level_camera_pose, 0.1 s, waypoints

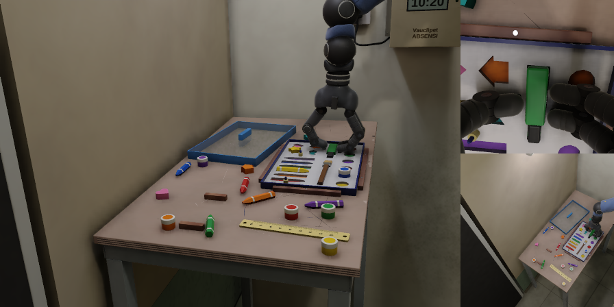R 255 422 1230, -5 100 1, 95 5 -30, 27, tips 0 -26 158, 15 23 160, -15 23 160. Base. Camera 437, -2 32 95, 100 5 0
R564605557495600501595505470027t500500500i500500500m500500500 B500500500

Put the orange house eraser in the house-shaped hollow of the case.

R563603557495600501595505470025t500502501 B500500499
